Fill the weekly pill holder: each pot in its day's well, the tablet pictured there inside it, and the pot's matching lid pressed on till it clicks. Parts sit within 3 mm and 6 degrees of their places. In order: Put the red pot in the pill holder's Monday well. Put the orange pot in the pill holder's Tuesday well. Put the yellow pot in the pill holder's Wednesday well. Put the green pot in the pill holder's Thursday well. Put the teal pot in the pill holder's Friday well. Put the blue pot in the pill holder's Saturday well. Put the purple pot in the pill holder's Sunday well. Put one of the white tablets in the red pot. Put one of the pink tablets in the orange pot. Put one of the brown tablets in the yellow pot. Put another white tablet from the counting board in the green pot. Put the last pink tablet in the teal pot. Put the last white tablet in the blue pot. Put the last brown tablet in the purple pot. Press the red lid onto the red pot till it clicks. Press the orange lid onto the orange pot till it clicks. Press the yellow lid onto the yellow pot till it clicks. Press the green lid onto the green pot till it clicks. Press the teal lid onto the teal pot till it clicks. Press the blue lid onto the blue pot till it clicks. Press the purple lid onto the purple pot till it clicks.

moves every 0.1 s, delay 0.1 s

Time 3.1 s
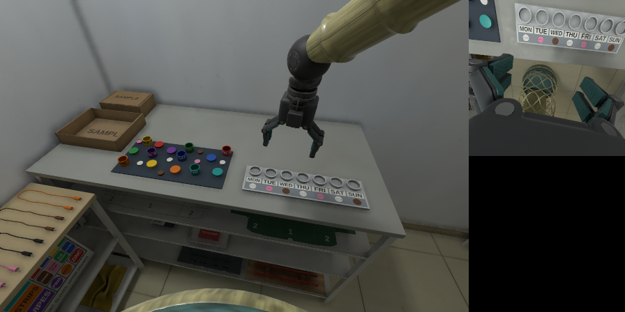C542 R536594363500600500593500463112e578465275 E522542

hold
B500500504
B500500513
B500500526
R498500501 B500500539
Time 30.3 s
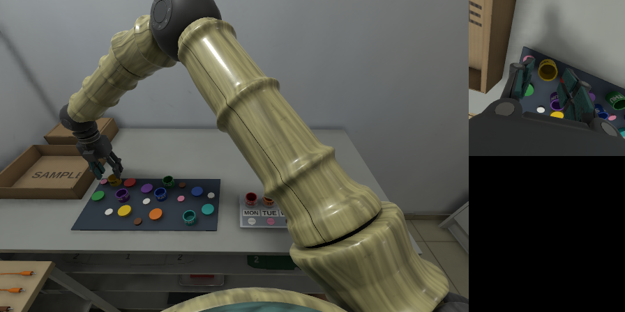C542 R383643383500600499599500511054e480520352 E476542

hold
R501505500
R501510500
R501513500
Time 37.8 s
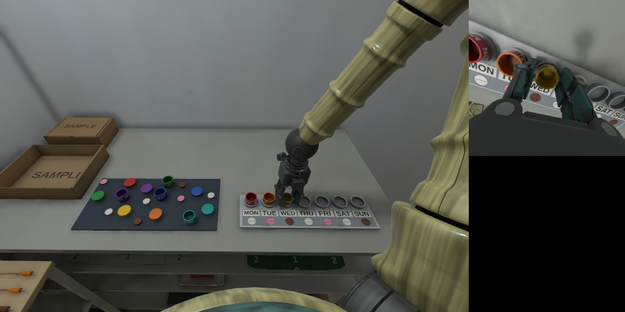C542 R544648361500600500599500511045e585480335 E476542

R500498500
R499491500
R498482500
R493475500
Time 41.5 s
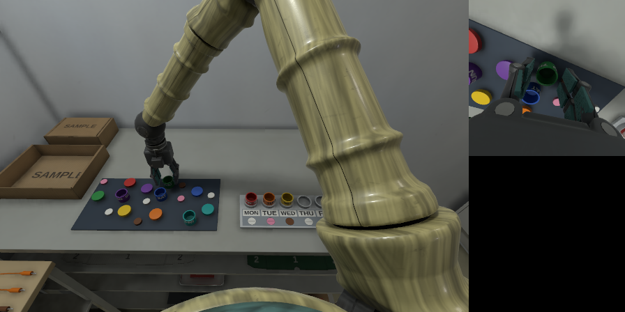C542 R435648381499600499599501511055e512500355 E476542

hold
hold
R500500500501500500476
hold
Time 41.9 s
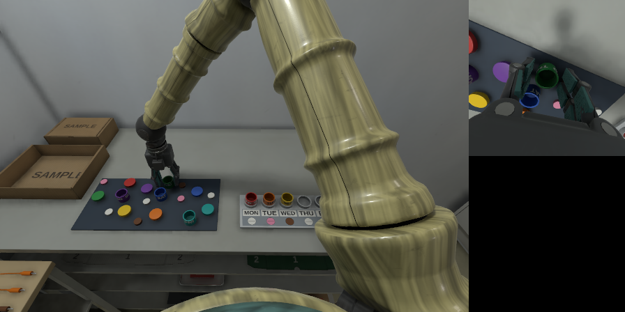C542 R435650381499600500599501511055e511501356 E476542

hold
hold
R500498500
R501490500500500500491e508497501
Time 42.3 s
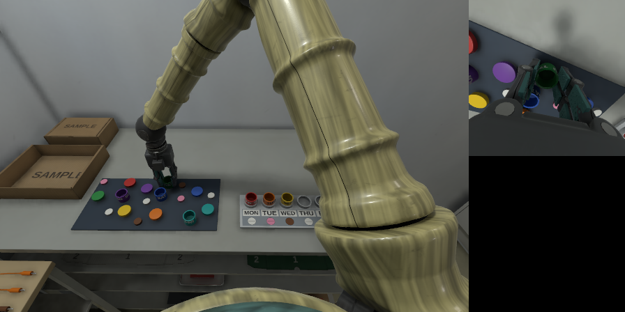C542 R435650381499600500599501511036e511500355 E476542

R503481499
R512473497
R523471495
R537479494
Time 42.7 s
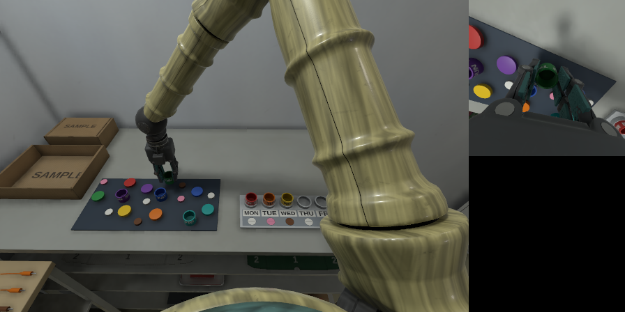C542 R439641381499600501599501511036e516496354 E476542

R547491492e538485495
R551498491
R552500491499500499500
R552500490
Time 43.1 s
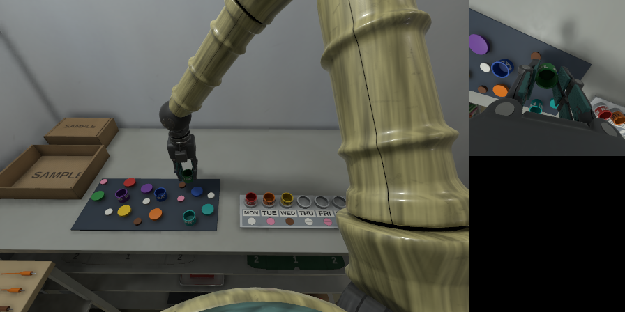C542 R459637377499600500599501511036e532488350 E476542

R552500490e536489492
R552500491e538491492
R552500491
R552500491
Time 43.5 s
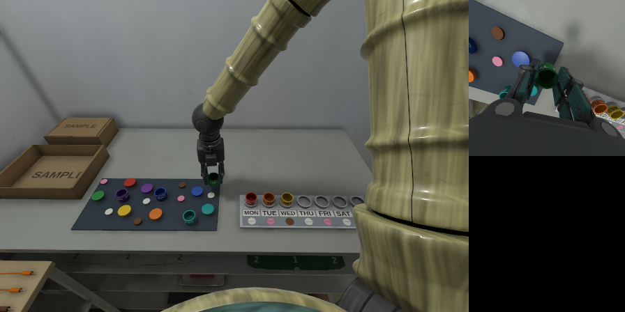C542 R482637374499600500599501511036e548483347 E476542

R551499490e537492488
R552500490e539494487
R553500491
R552500491
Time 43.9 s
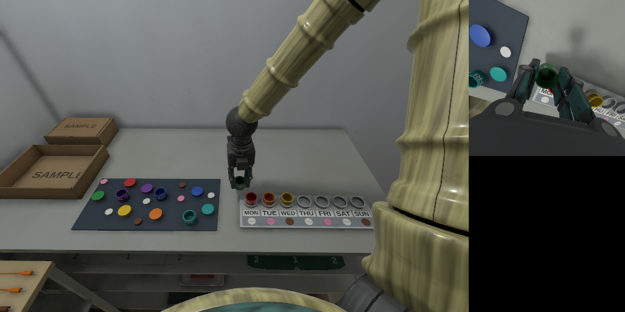C542 R506637370499600500599501511036e565479341 E476542

R551500491e539496483
R552500491
R553500491
R552500491e541500478
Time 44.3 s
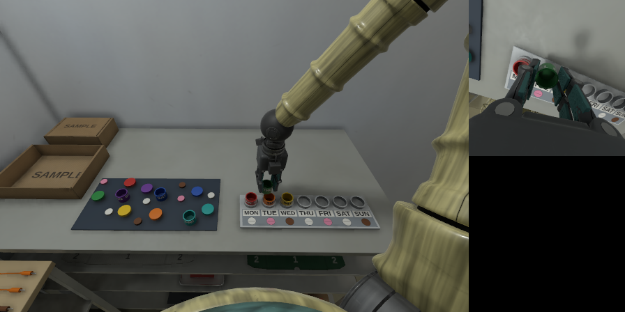C542 R529637366499600500599501511036e583478333 E476542

R551500492500500499500e542502477
R549501492
R545503493
R534508495
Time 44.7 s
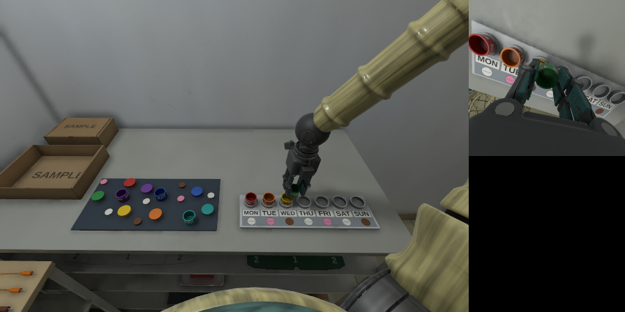C542 R550637363499600500599501511036e601478323 E476542

R523513496e497500502
R512514499e483497510
R504510500e479497512
R500505500e486498508
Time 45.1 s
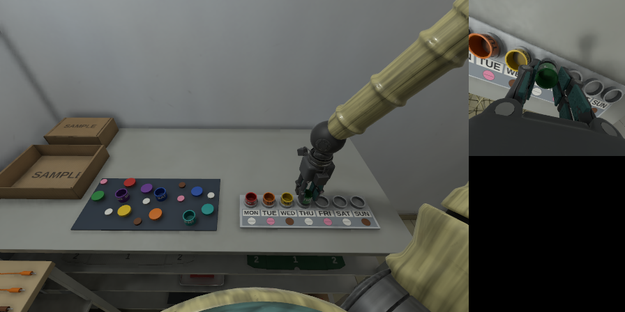C542 R559643361500600500599500511036e602478322 E476542

Re495499503
hold
hold
hold
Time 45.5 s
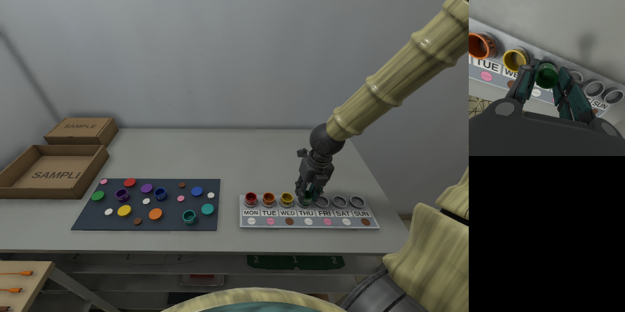C542 R559644361500600500599500511036e599478324 E476542

hold
hold
hold
R499501500
R499503500
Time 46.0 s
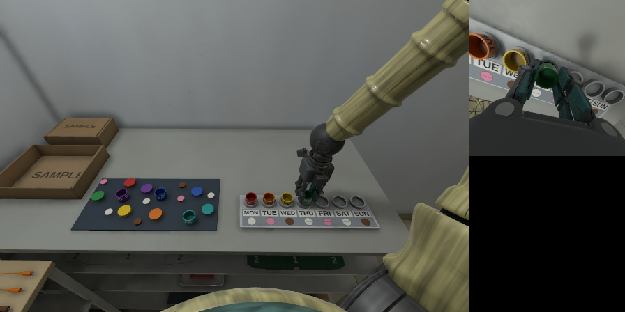C542 R559644361500600500599500511036e599478324 E476542

R500504500
R500505500
R500505500
R499505500
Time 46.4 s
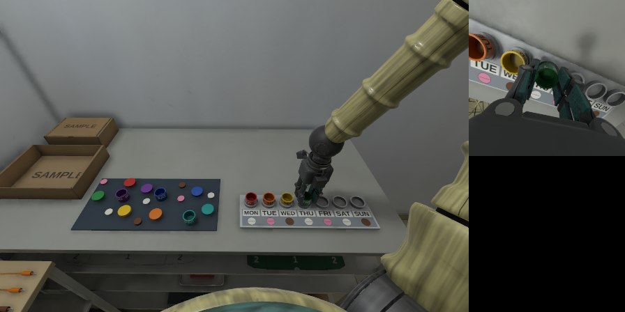C542 R559646361500600500599500511036e597479326 E476542

R499504500
R500504500
hold
hold
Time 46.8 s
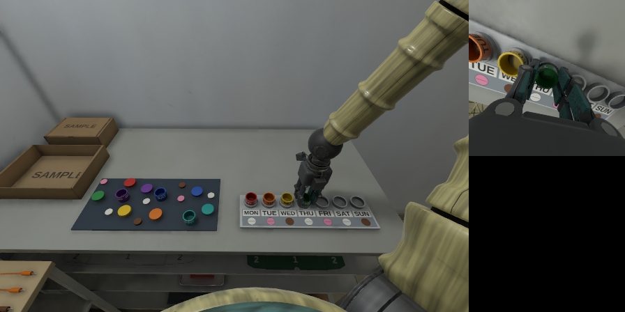C542 R559648361500600500599500511036e595479329 E476542

hold
R499500500500500500510
R499500500500500500509
hold
hold
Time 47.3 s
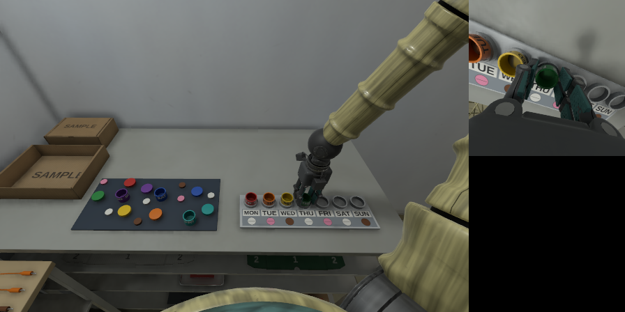C542 R559648361500600500599500511046e595479329 E476542

R500498499
R500491499
R498482499
R492474499
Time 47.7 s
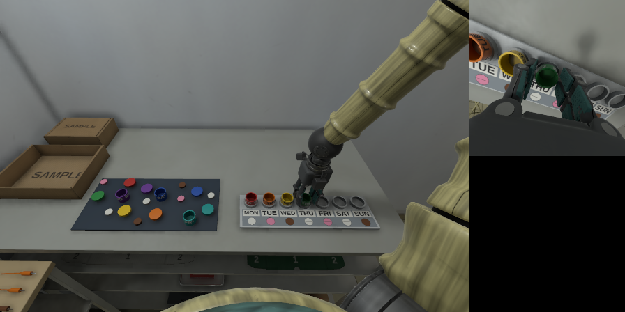C542 R559646361500600500599500511045e596479327 E476542

R485473498
R473482497e494493493
R462493497
R453499497
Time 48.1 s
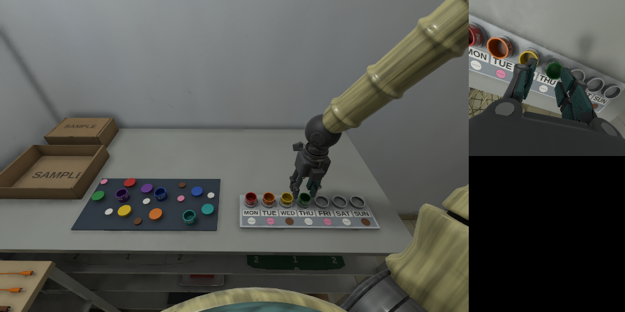C542 R552636361500600500599500511045e597474320 E476542

R448500495500500500509e456495519
R447500494e457497518
R448500494e457498515
R448500495e457499513
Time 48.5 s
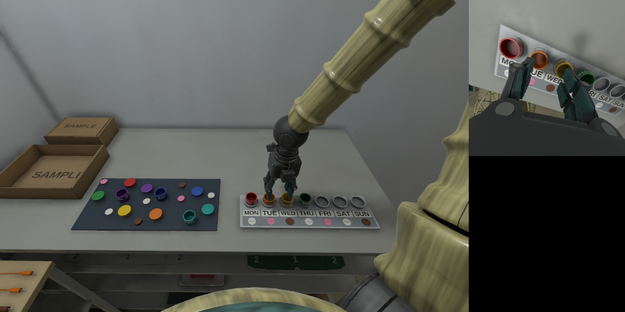C542 R531636358501600500599499511054e578472327 E476542

R447500496
R447500495
R447500494
R447500495e464504508
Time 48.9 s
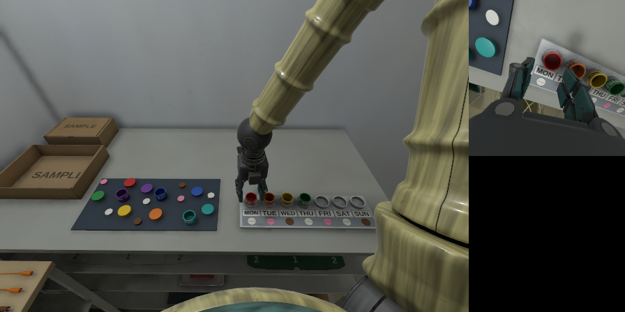C542 R508636356501600500599499511054e557471332 E476542

R447500496e466506508
R448500496e465506507
R447500495e464506505
R446500495e465507504
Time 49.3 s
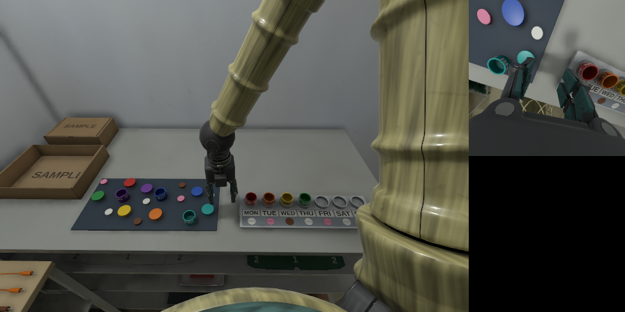C542 R486636353501600500599499511054e540472334 E476542

R448500495e466508503
R451500496e469508503
R457502496e472509503
R468509497e474510504
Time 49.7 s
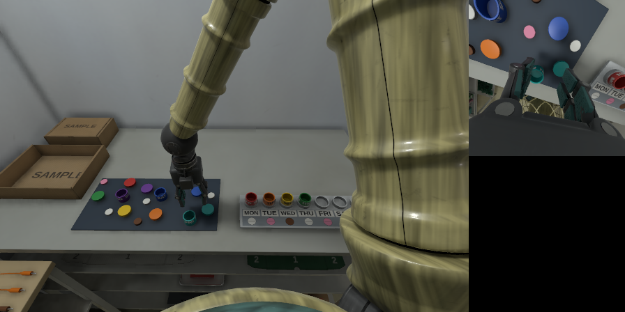C542 R463636351501600500599499511054e524475335 E476542

R479515499
R489515500
R496511500
R500506499
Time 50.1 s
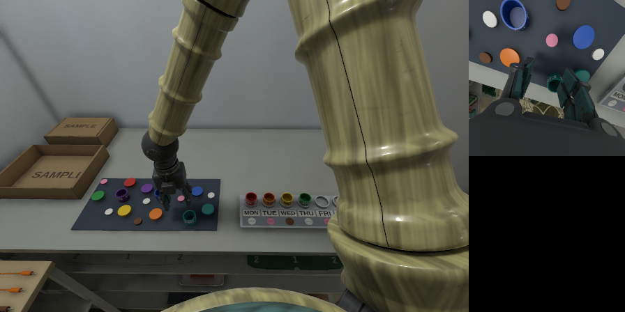C542 R453641350500600500599500511054e514480336 E476542

hold
hold
hold
R506500495
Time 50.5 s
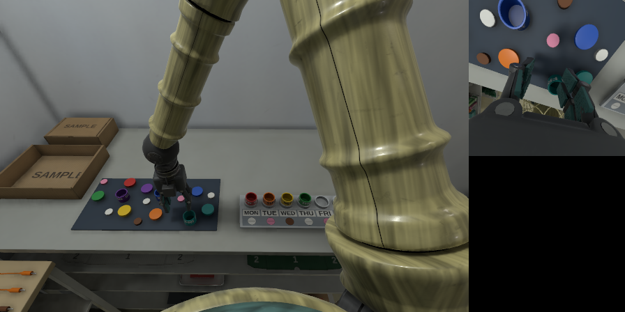C542 R453643350500600500599500511054e513480337 E476542

R513500490
R516499487
R516499486
R513500489
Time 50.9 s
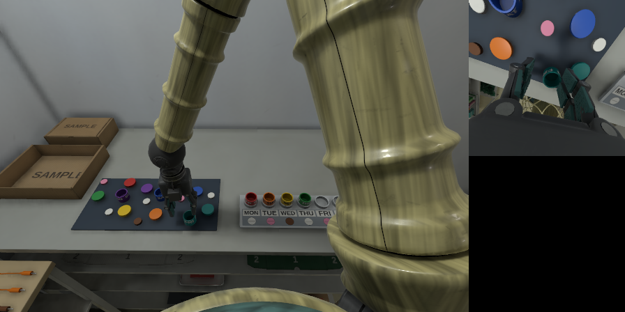C542 R458643346499600500599501511054e513478334 E476542

R509500493
hold
R501500499
Re502501503
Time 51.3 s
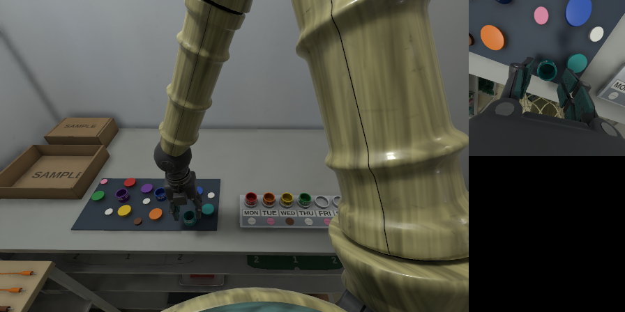C542 R462643343500600500599500511054e513476332 E476542

hold
hold
hold
R500508500
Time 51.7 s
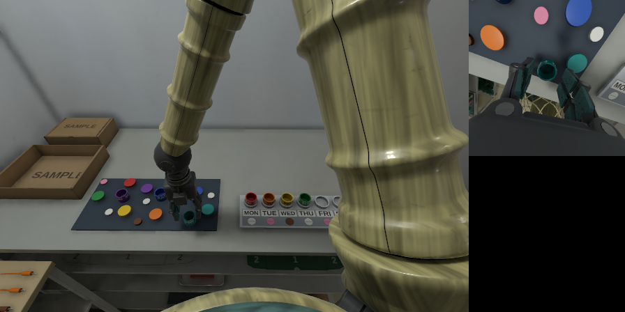C542 R462643343500600500599500511054e514476332 E476542

R500516501
R499517501
R500512500
R501506499
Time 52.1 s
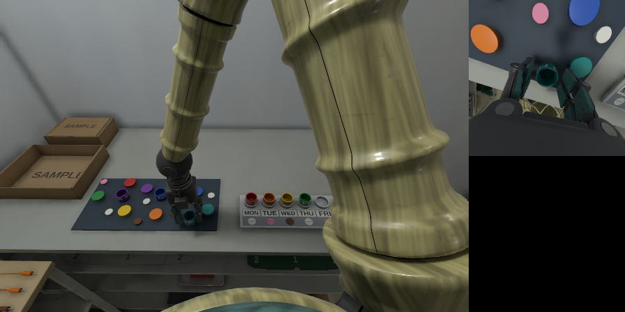C542 R462649343500600500599500511054e509479333 E476542

hold
R500500500
R499500500500500500476
hold
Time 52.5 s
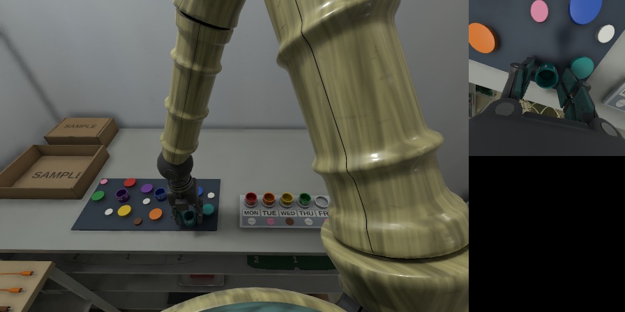C542 R462650343500600500599500511054e507480334 E476542

hold
hold
R500499500
R501491500
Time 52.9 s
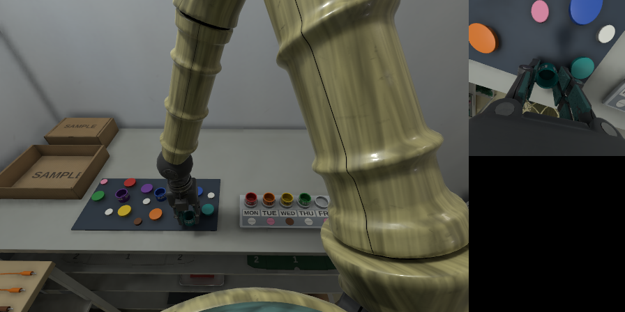C542 R462650343500600500599500511036e507480334 E476542

R503481500500500500492e522489497
R512473501e536484495
R524471503e546482494
R537479505e547486496
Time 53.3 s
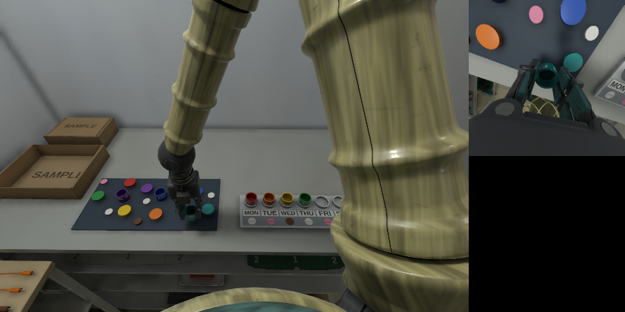C542 R466641344499600500599501511036e516476332 E476542

R548491507e542490499
R551498508e538493499
R552500508e537495498
R553500507e537496497
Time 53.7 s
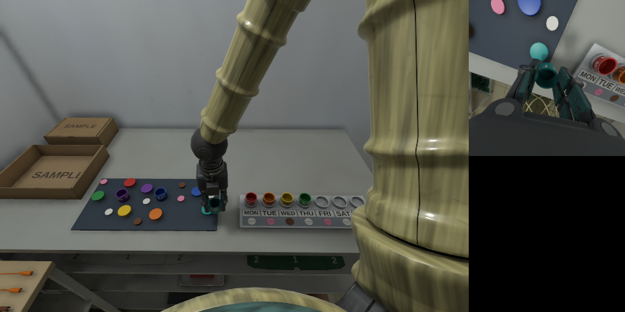C542 R486637347499600500599501511036e536471331 E476542

R553500507e538497497
R552500508e539498496
R552501508e540499494
R553501508e542500493
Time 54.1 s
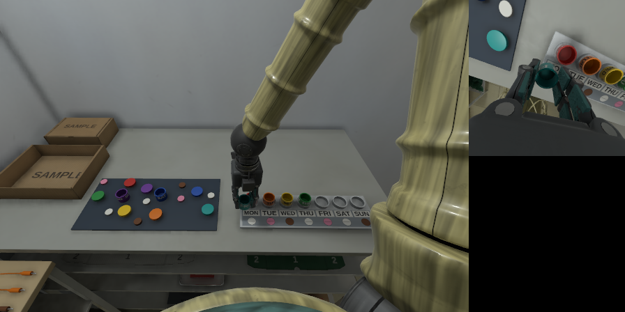C542 R509637351499600500599501511036e554470330 E476542

R553500508
R553500508
R552500508e546504487
R552499508e549506485
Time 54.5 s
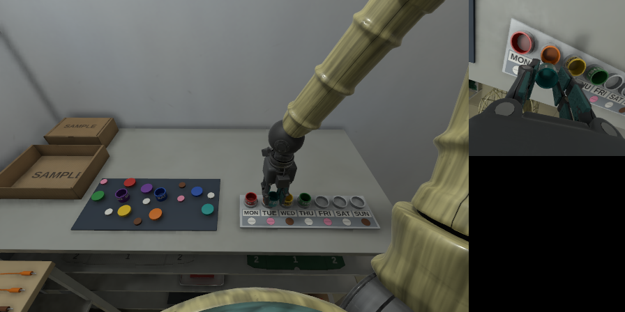C542 R532637354499600500599501511036e575470327 E476542

R553500508e547506482
R553500508e544507480
R552500509500500499500e532503480
R550501508e509496485
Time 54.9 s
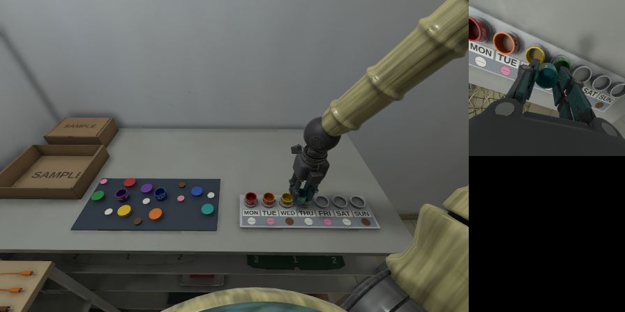C542 R555637358499600500599501511036e598474319 E476542

R545503507e493492493
R535507507e487495503
R524512505e490501511
R513513503e492504514
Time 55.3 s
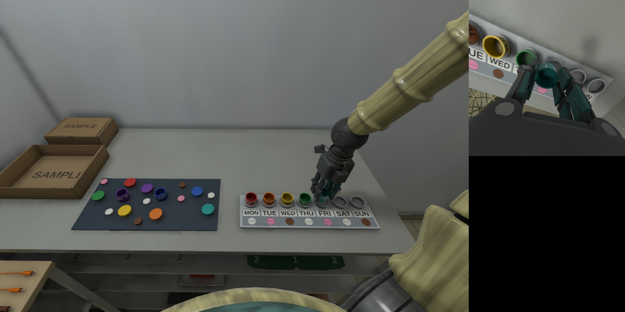C542 R573639361499600500599501511036e602473315 E476542

R505511501e492504513
R500505500e494502508
Re497500502
hold
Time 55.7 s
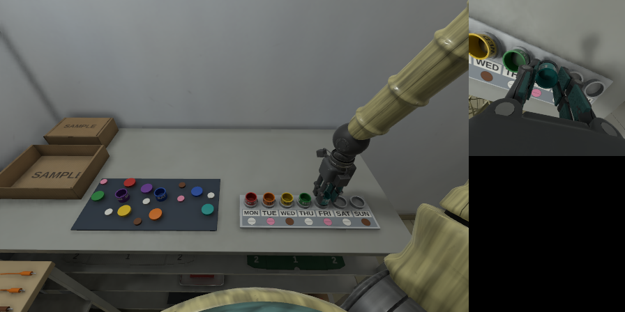C542 R575643361500600500599500511036e599475320 E476542

hold
hold
hold
hold
hold
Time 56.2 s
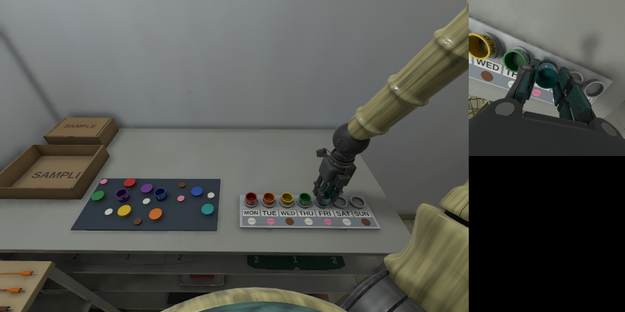C542 R575643361500600500599500511036e599475320 E476542

R500500500
R500502500
R500503500
R499504500
R499505499
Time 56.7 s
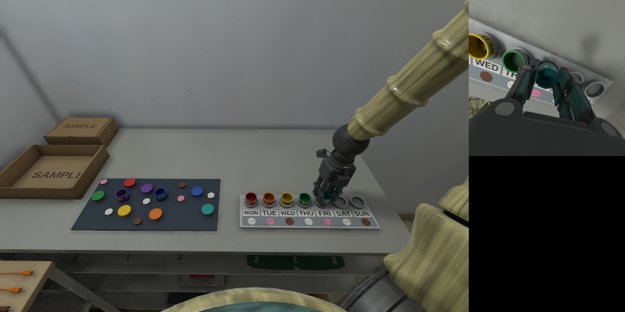C542 R575644361500600500599500511036e598475321 E476542

R500505499
R500505500
R500505500
R499504500
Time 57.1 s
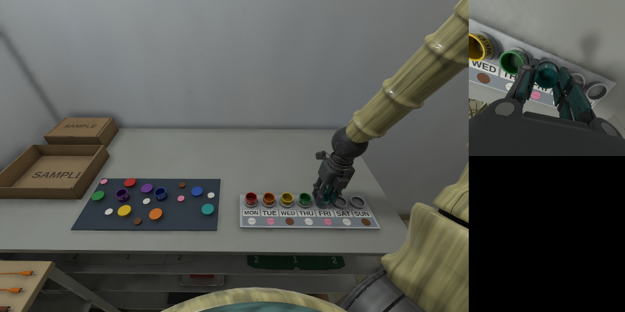C542 R575646361500600500599500511036e596476324 E476542

R499502500
hold
hold
R500500500500500500510
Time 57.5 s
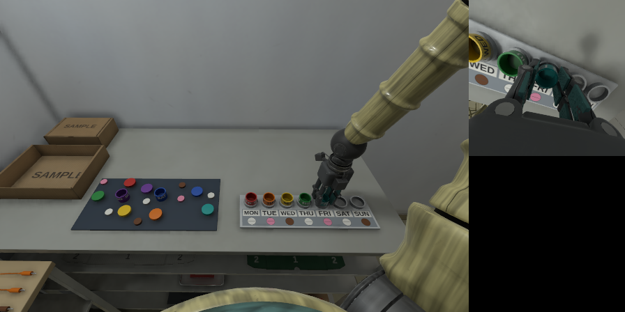C542 R575648361500600500599500511036e595477325 E476542

R500500500500500500509
hold
hold
R499495499
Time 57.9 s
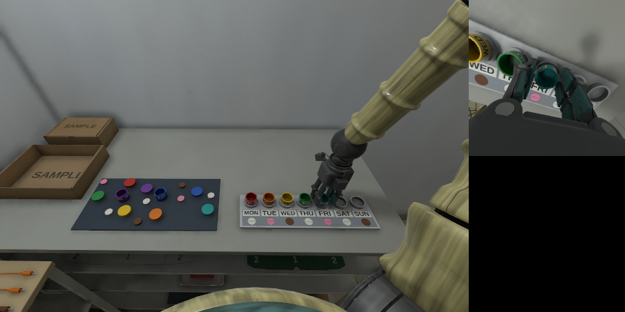C542 R575648361500600500599500511045e596477325 E476542

R499486499
R495477500
R489472500
R478477500e486485486
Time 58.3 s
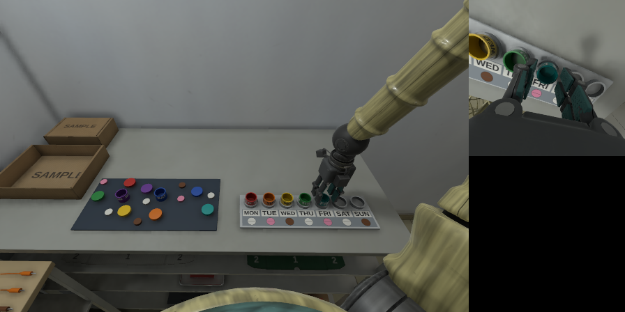C542 R574642361500600500599500511045e598474319 E476542

R466489502e468488504
R455497503
R450500503
R448499502
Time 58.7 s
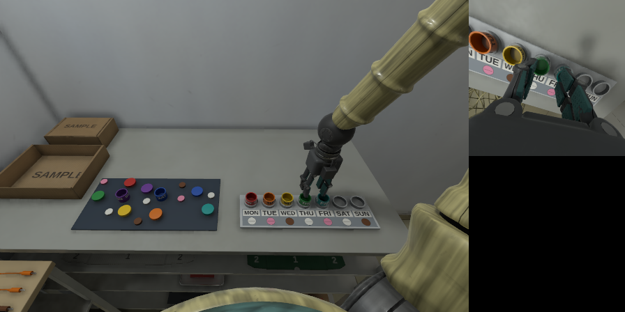C542 R560636362500600500599500511045e587469318 E476542

R447499502
R447500502500501501509
R447500503e466501512
R447500503e467502511
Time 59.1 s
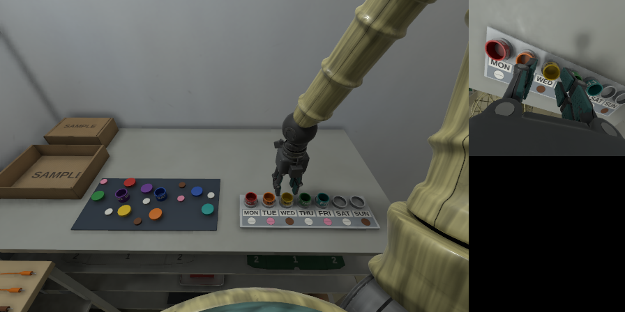C542 R537636363501600500599499511048e567468325 E476542

R447499503e467503510
R447499503e467503508
R446500503e467504507
R447500503e467505507
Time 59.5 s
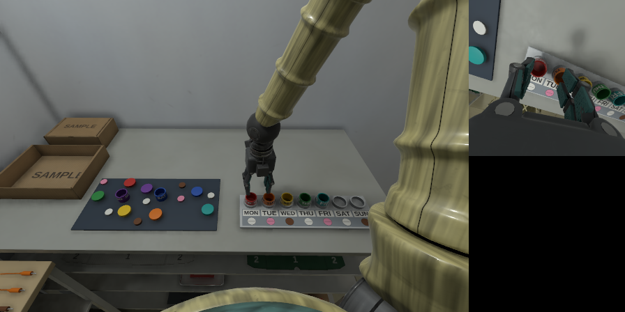C542 R514636364500600500599500510054e550468329 E476542

R447499503e468505506
R447499503e469506506
R447500504e469508505
R446500504e469509504
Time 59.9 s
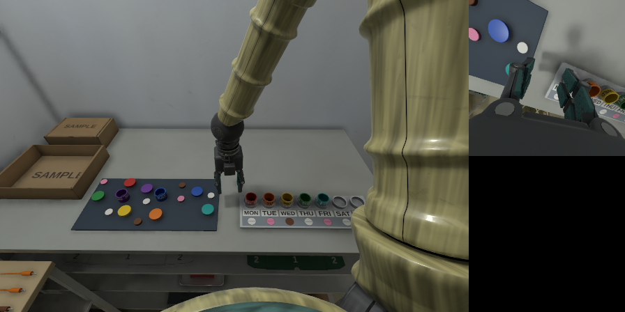C542 R491636364500600499599500510054e534471331 E476542

R446499503e470509503
R447499503e470509503
R447499503e470510503
R447500503e470511503
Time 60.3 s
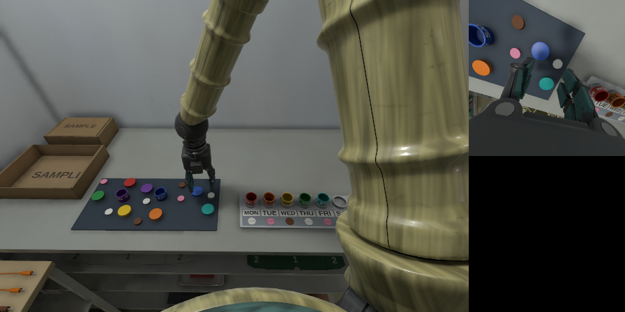C542 R468636365500600499599500510054e520474332 E476542

R447500503e470512502
R449500503e472513502
R454499503e474512501
R463504502501500500500e477512502
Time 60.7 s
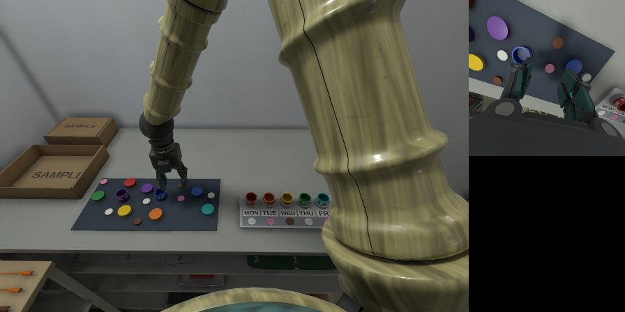C542 R445636366500600499599500510054e506480333 E476542

R474512501e479514504
R485516501e484513506
R494514501e491509505
R499509500e496505503
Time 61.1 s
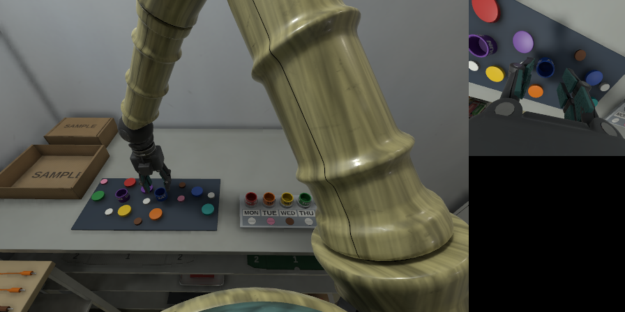C542 R433640367501600500599499510054e497485334 E476542

Re499501500
hold
hold
hold
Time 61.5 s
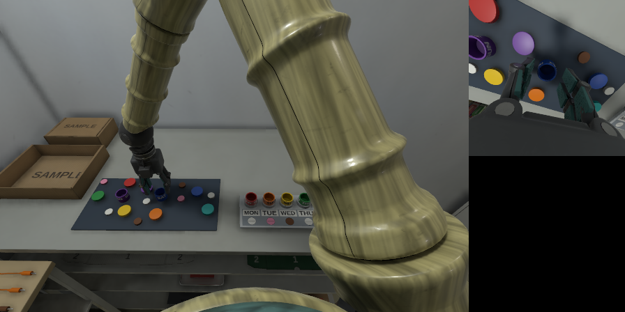C542 R432643367500600500599500510054e495487335 E476542

R500508500
R500516500
R500517500
R500513500
